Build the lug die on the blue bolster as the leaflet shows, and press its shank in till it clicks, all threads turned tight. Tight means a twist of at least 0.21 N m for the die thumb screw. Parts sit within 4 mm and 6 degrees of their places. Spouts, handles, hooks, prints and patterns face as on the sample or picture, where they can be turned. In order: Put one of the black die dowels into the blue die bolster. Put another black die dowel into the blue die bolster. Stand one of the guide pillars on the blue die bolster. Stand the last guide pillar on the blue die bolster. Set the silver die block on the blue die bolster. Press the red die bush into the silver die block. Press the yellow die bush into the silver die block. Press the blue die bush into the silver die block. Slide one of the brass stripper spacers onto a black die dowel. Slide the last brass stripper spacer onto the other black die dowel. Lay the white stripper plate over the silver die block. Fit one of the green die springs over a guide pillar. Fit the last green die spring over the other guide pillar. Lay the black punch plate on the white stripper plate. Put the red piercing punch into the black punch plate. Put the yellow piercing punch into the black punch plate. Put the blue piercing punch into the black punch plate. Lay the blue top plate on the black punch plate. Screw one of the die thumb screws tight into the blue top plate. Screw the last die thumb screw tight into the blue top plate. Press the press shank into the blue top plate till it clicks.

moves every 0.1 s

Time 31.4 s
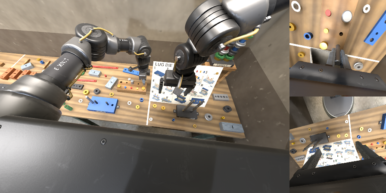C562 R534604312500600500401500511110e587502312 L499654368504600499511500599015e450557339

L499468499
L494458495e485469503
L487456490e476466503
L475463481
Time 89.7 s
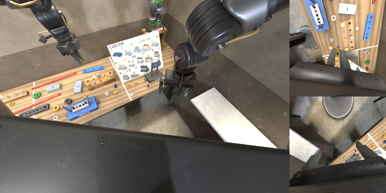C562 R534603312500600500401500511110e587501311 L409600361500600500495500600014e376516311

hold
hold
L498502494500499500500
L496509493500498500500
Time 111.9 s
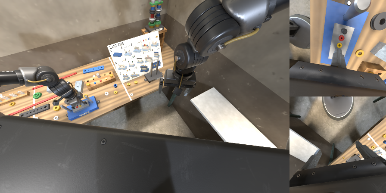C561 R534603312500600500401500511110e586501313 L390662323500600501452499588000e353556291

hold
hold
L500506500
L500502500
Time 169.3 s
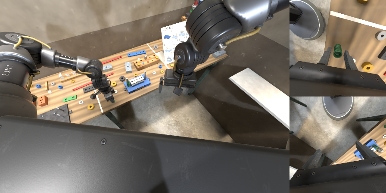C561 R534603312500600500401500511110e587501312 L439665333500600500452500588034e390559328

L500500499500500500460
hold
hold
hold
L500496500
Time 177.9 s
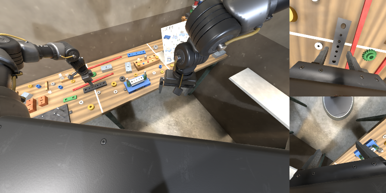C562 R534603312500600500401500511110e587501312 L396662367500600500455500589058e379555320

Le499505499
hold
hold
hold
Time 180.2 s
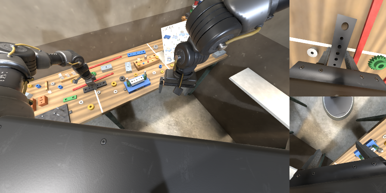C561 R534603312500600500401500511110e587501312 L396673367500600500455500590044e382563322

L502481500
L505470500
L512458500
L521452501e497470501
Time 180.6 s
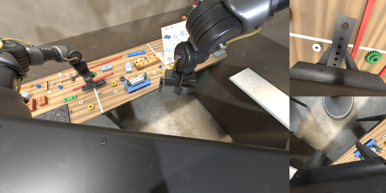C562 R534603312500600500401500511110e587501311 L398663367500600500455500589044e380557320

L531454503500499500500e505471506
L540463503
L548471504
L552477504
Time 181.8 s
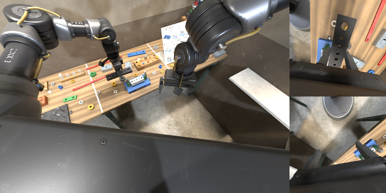C562 R534603312500600500401500511110e587501312 L456637372500600500453500588044e413544337

L553487504
L553491503e549492506
L548498502e546493504
L538507502e538499502
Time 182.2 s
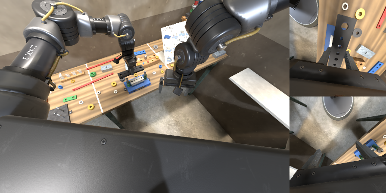C562 R534603312500600500401500511110e587501312 L478635374500600500453500588044e433542340

L523514501501499499500
L510514501
L501508501
hold
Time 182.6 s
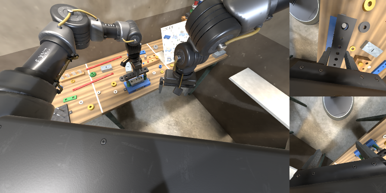C562 R534603312500600500401500511110e586501312 L484640375500600500452500588044e439546340

hold
hold
hold
hold
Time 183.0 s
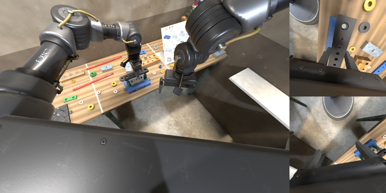C562 R534603312500600500401500511110e587501312 L484641375500600500452500588044e439546341

L500497499
L500497499499500501500
L500497499499500502500
L501498499
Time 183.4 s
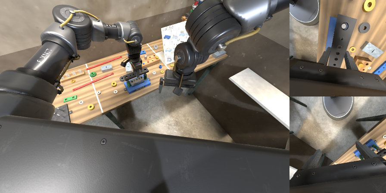C562 R534603312500600500401500511110e587501312 L484641375500600499452500588044e441546340

L501499499500500501500
L500500499
L499500499
L500501499
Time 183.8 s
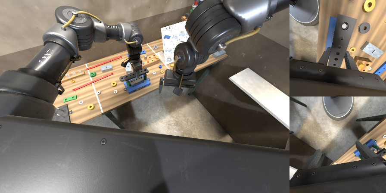C562 R534603312500600500401500511110e587501312 L484642375498600499452500588044e442547340

L500501499501500499500
L501500499501500498500
hold
hold
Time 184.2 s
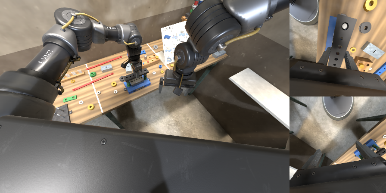C562 R534603312500600500401500511110e587501312 L484644375500600500452500588044e440548340

hold
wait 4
L500499499
L500501499
L500504499
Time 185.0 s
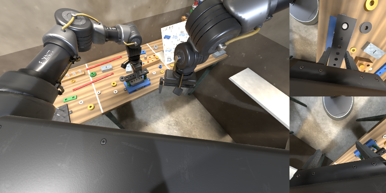C562 R534603312500600500401500511110e587501312 L484644375500600500452500588044e440549341

L500506499
L500510499
L500513499
L500511499
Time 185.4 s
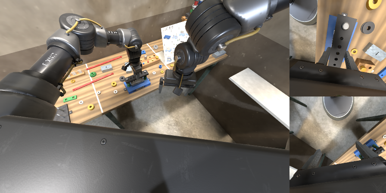C562 R534603312500600500401500511110e587501312 L484649375500600500452500588044e441552340

L500506499
L500502499
L500500499
L500499499
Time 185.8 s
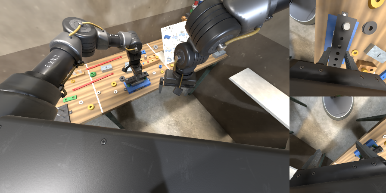C562 R534603312500600500401500511110e587501312 L484652375500600500452500588044e442554340

hold
hold
L500501499500501499512
hold
L500501499500500500500
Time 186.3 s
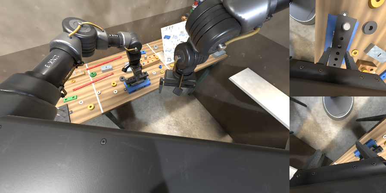C561 R534603312500600500401500511110e587501312 L484652375501600500453500588044e441554341

L500501499500500500500
hold
hold
L500500500
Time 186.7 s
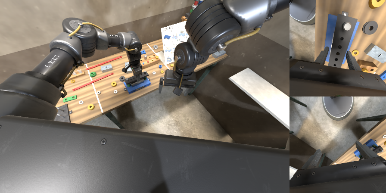C561 R534603312500600500401500511110e587501312 L484652375501600500453500588056e441555340

hold
L500497500
L500492500
L499484500
L497475500
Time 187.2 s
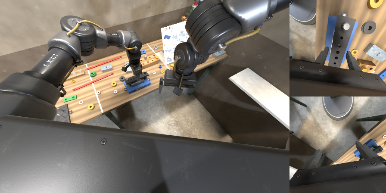C561 R534603312500600500401500511110e587501312 L484649375501600500453500588056e440552341

L487470501e484476501
L472470503
L458478505
L451491506
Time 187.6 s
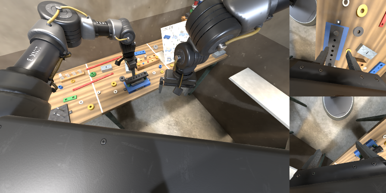C561 R534603312500600500401500511110e586501312 L476639376501600501453500588056e430544341

L447502507
L448507507
L449509507e468502493
L450510506e468500493
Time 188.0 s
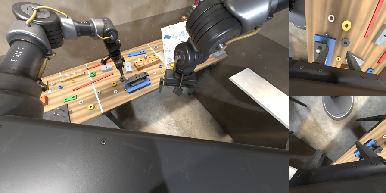C561 R534603312500600500401500511110e587501312 L453640379501600500453500588056e414544338

L450510506
L449510506
L453510506
L460507505
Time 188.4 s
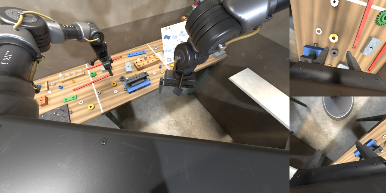C561 R534603312500600500401500511110e587501312 L432644381501600500453500588056e403546335

L470505504
L479504502
L489502501
hold
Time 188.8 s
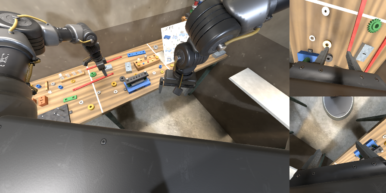C561 R534603312500600500401500511110e587501312 L422646382501600500453500588056e399547333

hold
L500500500
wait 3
B501500497
B504500487
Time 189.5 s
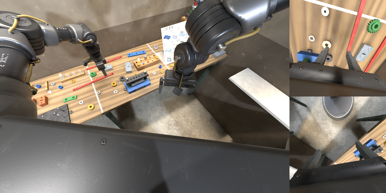C561 R534603312500600500401500511110e587501312 L422646382501600500453500588056e399547333

B509500471
L503500502 B514499456
R504501502 B518499444
B522499435
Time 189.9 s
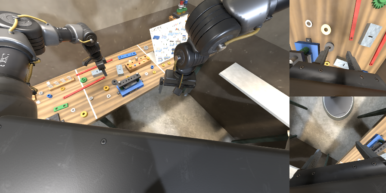C561 R534603312500600500401500511110e590501312 L423646383501600501453500588056e403547337

L502500501 B524499430
B524498426
L500499499 B524498425
B523498429
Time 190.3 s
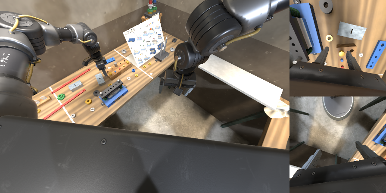C562 R534603312500600500401500511110e587501312 L423646382501600500453500588056e400547333

R502500499 B521499438
B518499446
B514499457
L498499498 B509500471
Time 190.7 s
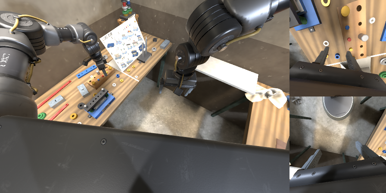C562 R534603312500600500401500511110e587501311 L423646382500600500453500588056e399547332

R498499498 L497499497 B504500487
R497499498 L496499497
hold
hold
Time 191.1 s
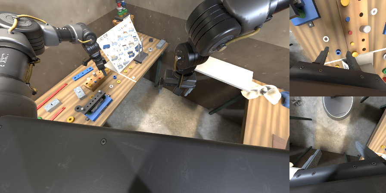C561 R534603312500600500401500511110e587501312 L422646382501600500453500588056e399547333

hold
hold
hold
hold
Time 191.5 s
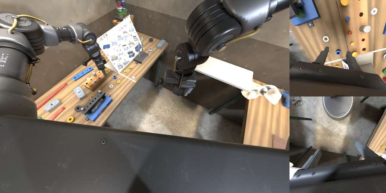C562 R534603312500600500401500511110e586501312 L422646382501600500453500588056e398547333

hold
hold
hold
L496503501500498500472
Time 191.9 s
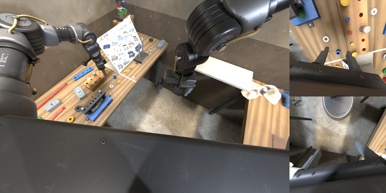C561 R534603312500600500401500511110e587501312 L422646382501600500453500588056e399547333

L490506501500494500500
L484509501500489500500
L482511501500484500500
L481512501500481500500
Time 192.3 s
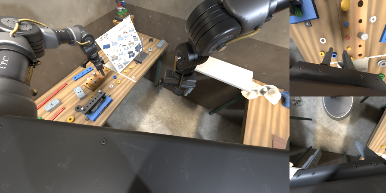C561 R534603312500600500401500511110e587501312 L417650383501600500441500580028e397550332

L481512501500480500500
L482512501500480501500
L483513502500482501500
L484518501500485500500
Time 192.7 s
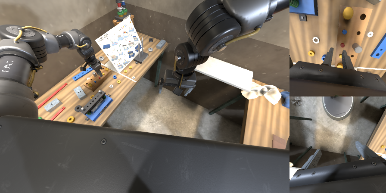C561 R534603312500600500401500511110e587501312 L409655383500600500421500561028e395556331

L486521501500489500500
L491520500500494500500
L497516501
L500509500
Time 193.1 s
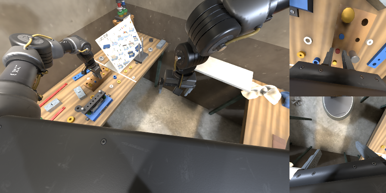C561 R534603312500600500401500511110e587501312 L405662383500600500415500552028e397562331

hold
hold
hold
hold
hold
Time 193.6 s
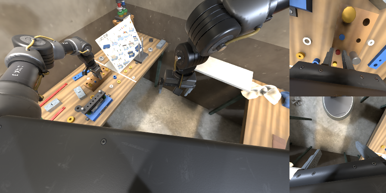C561 R534603312500600500401500511110e587501312 L405664383500600500415500553028e397562331

hold
L500500501
hold
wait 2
L501500500500500500472
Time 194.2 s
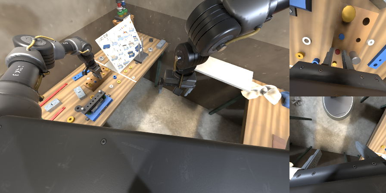C561 R534603312500600500401500511110e587501312 L405664384500600500415500553028e397563331

hold
hold
hold
hold
hold
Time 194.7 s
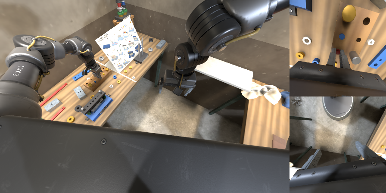C561 R534603312500600500401500511110e587501312 L405664384500600500415500553013e397563331

L500497500
L500492500
L500483500
L500474499
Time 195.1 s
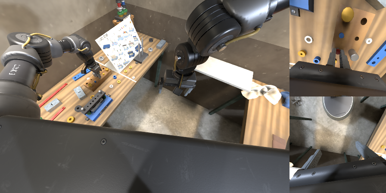C562 R534603312500600500401500511110e587501312 L405659384500600500415500552013e396560330

L501467494e486473497
L502462485
L502464473
L502471460
